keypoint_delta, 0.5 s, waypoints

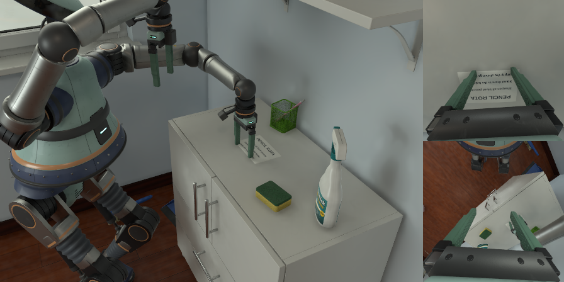R -141 503 1079, 0 100 0, 33 0 94, 80. L 106 833 1187, 1 100 1, -46 0 89, 80. Camera 846, 0 56 83, 100 1 0

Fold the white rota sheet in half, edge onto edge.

R501501500500499500500499500 L470421511513503495512495495
